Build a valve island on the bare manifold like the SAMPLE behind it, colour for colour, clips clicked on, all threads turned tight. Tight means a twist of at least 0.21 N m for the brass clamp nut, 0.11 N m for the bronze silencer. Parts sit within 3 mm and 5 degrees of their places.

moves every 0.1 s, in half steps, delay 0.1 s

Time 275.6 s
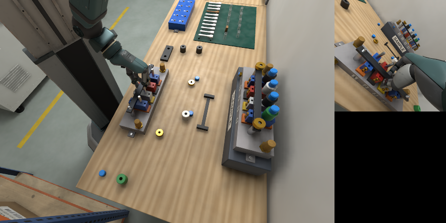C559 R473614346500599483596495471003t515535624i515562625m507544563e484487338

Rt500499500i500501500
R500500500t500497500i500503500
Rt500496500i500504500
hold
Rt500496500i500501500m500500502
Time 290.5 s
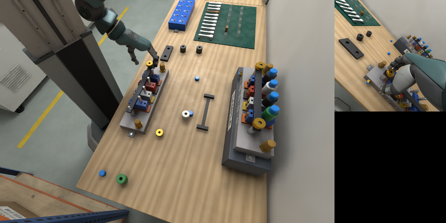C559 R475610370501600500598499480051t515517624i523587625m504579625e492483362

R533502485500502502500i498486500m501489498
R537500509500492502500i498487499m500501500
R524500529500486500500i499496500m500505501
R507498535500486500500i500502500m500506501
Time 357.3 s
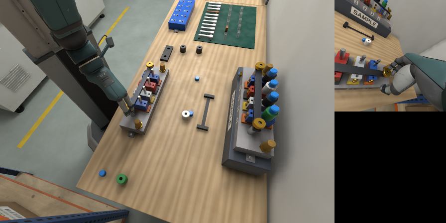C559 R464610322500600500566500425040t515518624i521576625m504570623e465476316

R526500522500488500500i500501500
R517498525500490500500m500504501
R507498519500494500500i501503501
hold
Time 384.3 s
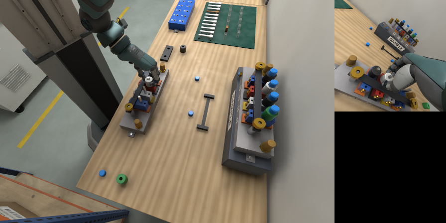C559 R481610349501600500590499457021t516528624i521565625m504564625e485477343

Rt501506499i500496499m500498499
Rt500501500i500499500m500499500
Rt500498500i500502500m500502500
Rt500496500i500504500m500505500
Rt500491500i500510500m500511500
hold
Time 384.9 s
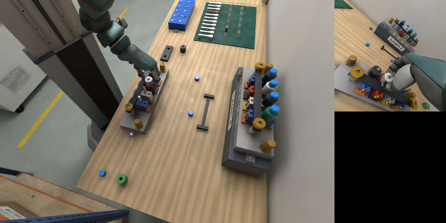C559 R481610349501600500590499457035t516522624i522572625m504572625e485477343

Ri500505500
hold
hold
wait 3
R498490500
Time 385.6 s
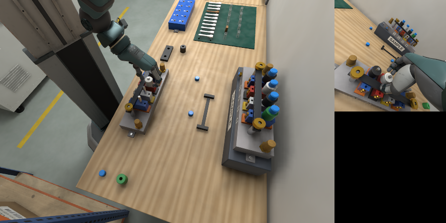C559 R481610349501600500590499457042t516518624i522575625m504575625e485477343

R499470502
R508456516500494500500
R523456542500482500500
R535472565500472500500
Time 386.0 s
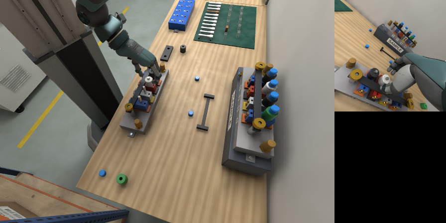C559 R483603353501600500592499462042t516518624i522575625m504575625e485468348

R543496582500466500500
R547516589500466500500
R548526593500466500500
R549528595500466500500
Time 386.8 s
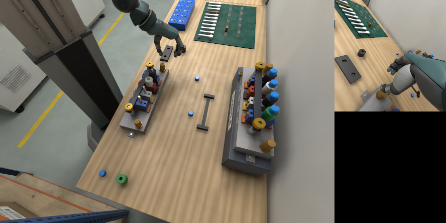C559 R501610387500600500600500505042t516518624i522575625m504575625e492472385

R546530594502476500500
R546528592500478500500
R542526586500480500500
R535526572500484500500
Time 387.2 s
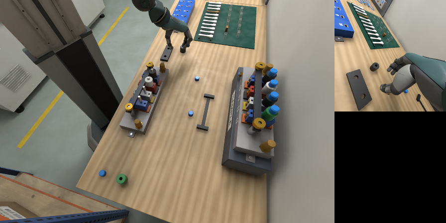C559 R512617408500600500597500524042t516518624i522575625m504575625e490476398

R522526548500490500500
R513520526
R503510512502498500500
hold
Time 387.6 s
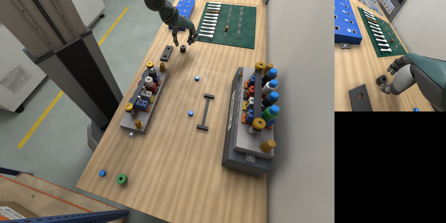C559 R515621414500600500596500529042t516518624i522575625m504575625e490480403

hold
hold
hold
R500512498
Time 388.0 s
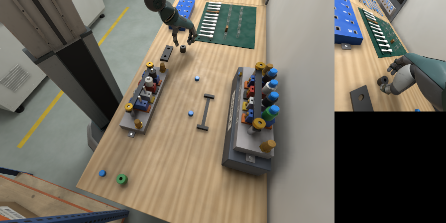C559 R515621414500600500596500529042t516518624i522575625m504575625e490480403

R500522500
R500528500
R500524500
R500516498
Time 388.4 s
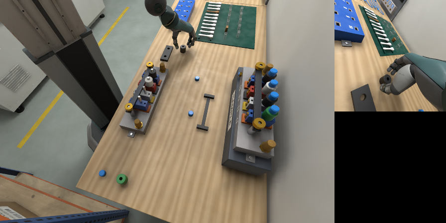C559 R515627414500600500596500529042t516518624i522575625m504575625e490485403

R500504500
hold
hold
Rt500505500i500495500m500495500
hold
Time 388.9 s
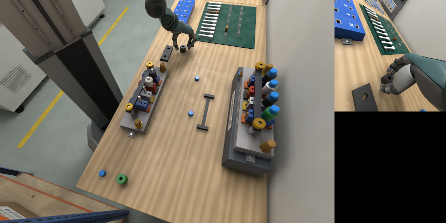C559 R515627415500600500596500529040t516519624i522574625m504574625e490486403

Rt499505500i500495500m500495500
Rt499504500i500495500m500495500
Rt500504500i500495500m500495500
Rt500504500i500495500m500495500
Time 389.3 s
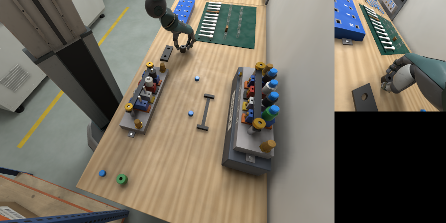C559 R515627415500600500596500529025t515526624i521566625m504566625e490486403

Rt500504500i500495500m500495500
Rt500501500i500495500m500495500
Ri500499500m500499500
Rt500506498i499498499m500499499
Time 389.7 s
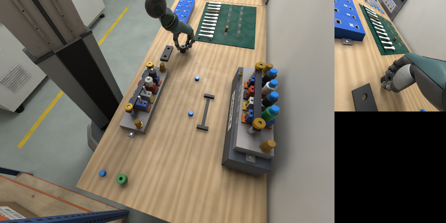C559 R515627415500600500596500529023t515526625i522563626m504564626e490486403

Rt501512497i499496498m500498498
Rt501515496i499493497m501496498
Rt501513497i500492498
Rt500510498i500493499
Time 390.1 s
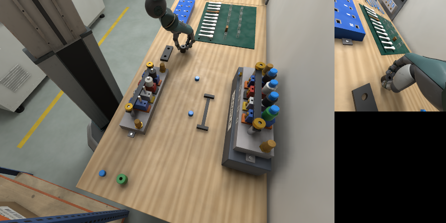C559 R515627415500600500596500529020t516528624i521563625m504564625e490486403

Rt500508498i500495499m500496499
hold
hold
R499484494500500500500m500497499
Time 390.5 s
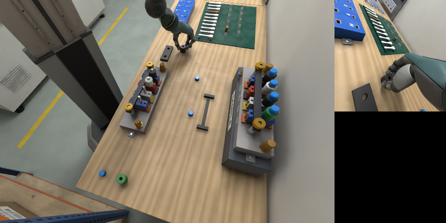C559 R515627414500600500596500529021t515528624i521563625m504564625e490486403

R494468485500502500500
R480458462500508500500
R467458436500514500500
R459456420500520500500t500510498i499494498m500496499
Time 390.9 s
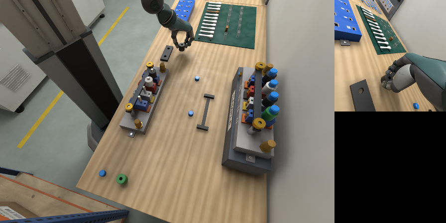C559 R510618405500600500598500522021t515528624i521563625m504564625e491479398

R458456414500522500500t501511497i499493498m500496498
R457456412500522500500t501512497m500495498
R457456412500524500500
R457454410500526500500
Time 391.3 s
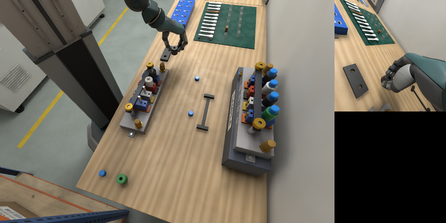C559 R501609388501600501600499505020t515528624i521563625m503564625e491471385

R457454410498526500500i500492498
R457456410498528500500
R457456410500530500500
R454458408500532502500
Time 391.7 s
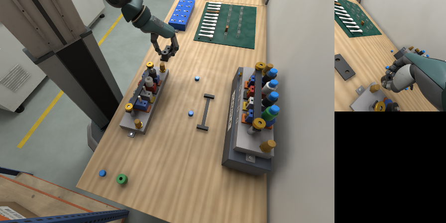C559 R492599369501600500599499484020t515528624i521563625m503564625e489463368

R454464408500534502500
R454478406498534500500
R453492405498536500500
R457502412498534500500
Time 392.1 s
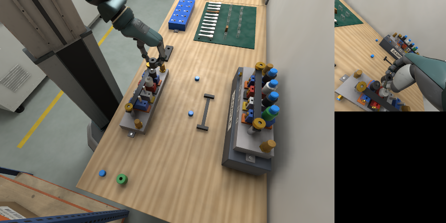C559 R483595351500600500591500459020t515528624i521563625m503564625e482459350

R462508423498530500500
R472516445498520500500
R483522465498512500500
R492516484500506500500t500508498i499495498m501497499
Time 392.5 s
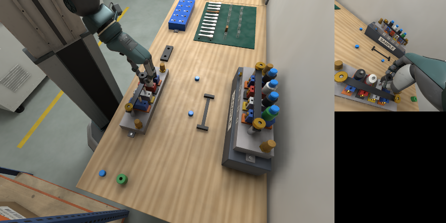C559 R478598341500600500586500448020t515528624i521563625m503564625e478463337

hold
hold
hold
hold
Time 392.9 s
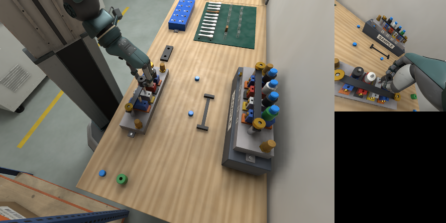C559 R478599341500600500585500447021t515528624i521563625m504564625e477464336

R500500498500500500500
R500502498500502500500
R500504498502504500500
R499506496502504500500
R501506496
R501504498
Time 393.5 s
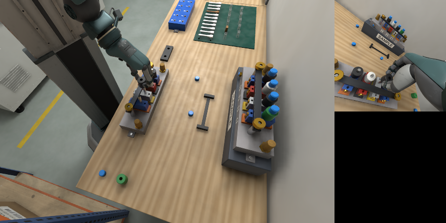C559 R478600340501600501584500445021t515528624i521563625m504564625e477465336

R501504498
R500504498500502500500
R499504496
hold
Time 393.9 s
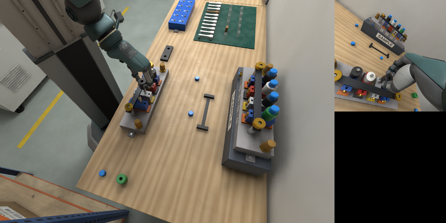C559 R478601339501600501583500445021t515528624i521563625m504564625e477466335

R501502498
R500504500
R499504502
R499506502
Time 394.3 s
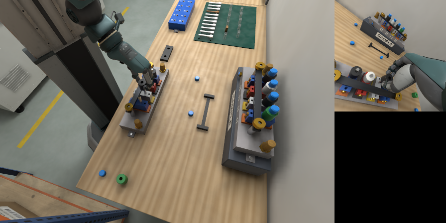C559 R478602339501600501583500445021t515528624i521563625m504564625e478466335

R500508502
R500510500
R500510500
R498508500
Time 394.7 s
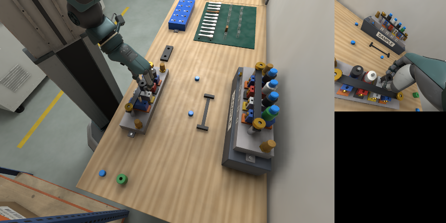C559 R478603339501600501583500445021t515528624i521563625m504564625e478469335

R500508500
R500510500
R500510500
R500510500
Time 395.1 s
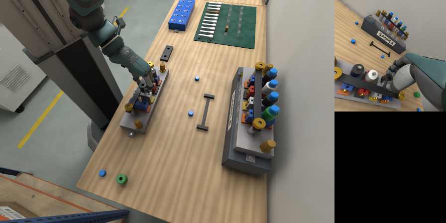C559 R478606340501600501583500445021t515528624i521563625m504564625e479471334

R500508500
R498508500
R498508500
R500510500
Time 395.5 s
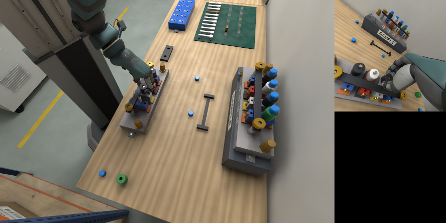C559 R478607340501600501583500445021t515528624i521563625m504564625e479473334

R500510500t499510498
R500510500t499508498i500495499
R500508500
R500506500
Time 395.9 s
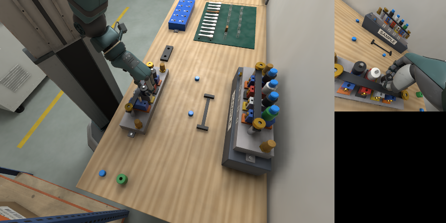C559 R478610340501600501583500445021t515528624i521563625m504564625e480475334

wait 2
Rt500507499i500496499m500497499
Rt500502500i500499500m500499500
Rt500499500i500501500m500501500
Rt500497500i500503500m500503500
Rt500495500i500505500m500505500
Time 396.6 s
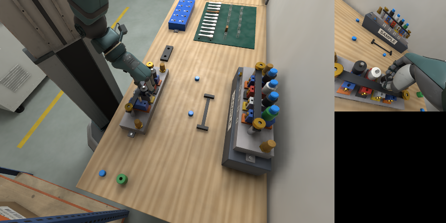C559 R478610340501600501583500445026t514525624i522565625m504566625e480475334

Rt500491500i500512500m500511500
Rt500494500i500509500m500508500
hold
Rt501499500
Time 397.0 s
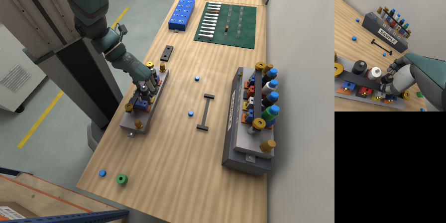C559 R478610340501600501583500445042t515519624i522575625m504575625e480476334

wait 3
R500496500
R498480500
R497462495
R495454470500508500500
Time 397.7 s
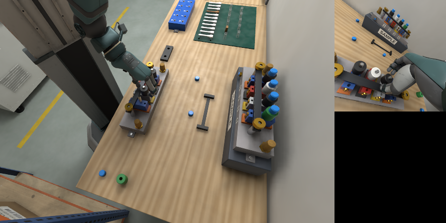C559 R478607340501600501583500445042t515518624i522575625m504575625e479471334

R490458445500518500500
R484480420500526500500
R480502404500528500500
R478518396498528500500
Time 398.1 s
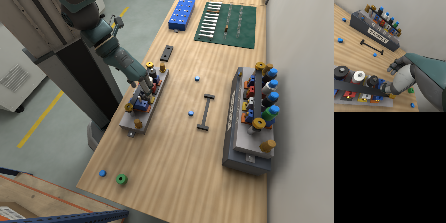C559 R475602324501600501573500432042t515518624i522575625m504575625e469464325

R478524396498526500500
R477528399498524500500
R477530401500524500500
R477532401500522500500
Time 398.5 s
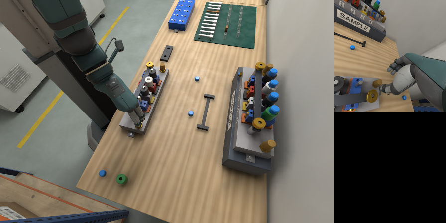C559 R471606306501600500561500421042t515518624i522575625m504575625e458467314

R477532401498520500500
R477532401498518500500
R478532403498516500500
R479530406498514500500
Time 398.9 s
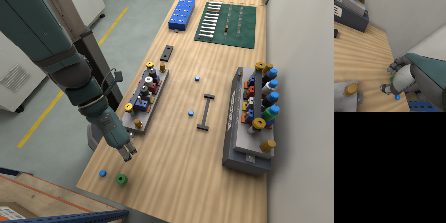C559 R467614283501600500548500412042t515518624i522575625m504575625e450473306

R479530415500512500500
R484528436500510500500
R488526462
R494514485
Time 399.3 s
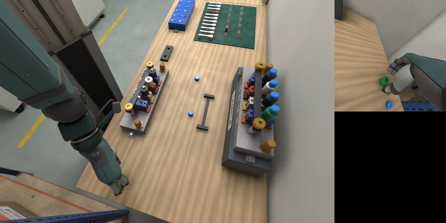C559 R464620270500600500542500409042t515518624i522575625m504575625e445480302

R497504495498500500500
hold
hold
hold
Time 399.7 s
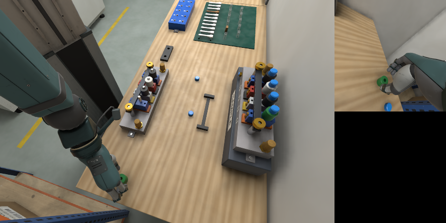C559 R464621269500600500542500409042t515518624i522575625m504575625e444481302

R500512500
R500524500
R498530500
R498526500
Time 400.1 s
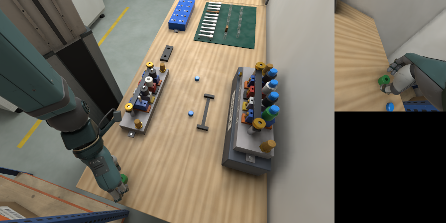C559 R463626269500600500542500409042t515518624i522575625m504575625e444485301

R498516500
hold
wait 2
Rt500506500i499495500m500495500
hold
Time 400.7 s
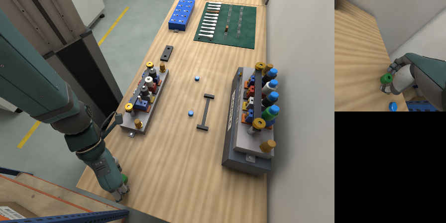C559 R463627269500600500542500409041t515519624i522575625m504575625e444487301

Ri500495500m500495500
Rt500504500i500495500m500495500
Rt500504500i500495500m500495500
Rt500504500i500495500m500495500
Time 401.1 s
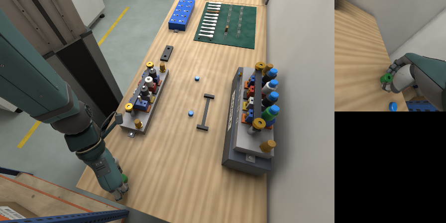C559 R463627269500600500542500409026t515526625i521567625m504567625e444487301

Rt500505500i500495500m500495500
Rt499500500i500499500m500495500
Rt500502499i500498499m500499499
Rt500508498i500495499m500499499
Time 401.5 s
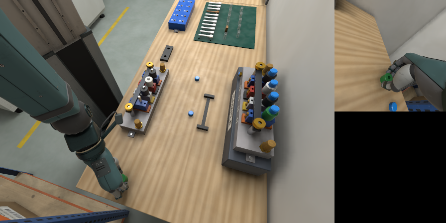C559 R463627269500600499542500409023t515526625i521565626m504563626e444487301

Rt501513497i500492498m500498499
Rt501515496i500491497m500496498
hold
Rt501510498i499494498m500496499
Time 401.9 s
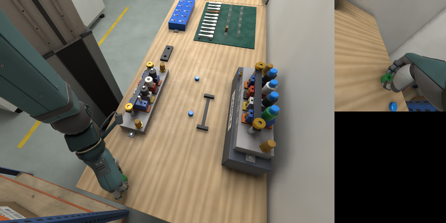C559 R463627269500600500542500409020t515528624i522564625m504564625e444487301

hold
Rt502509498
hold
R501492506
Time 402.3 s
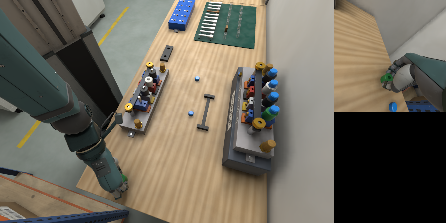C559 R463627269500600500542500409021t515528624i521564625m504564625e444487301

R503478514
R506468533500496500500
R511462561500490500500
R517458582500486500500
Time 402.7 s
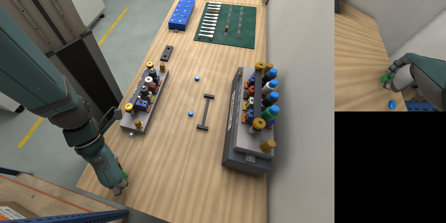C559 R464622274500600500544499410021t516528624i521564625m504563625e447481303

R519456590500486500500t501511498i500493499
R520456594500484500500t501512497i500492498
R520456596500482500500t501513496m501496498
R520456596502480500500t501514496i499491497
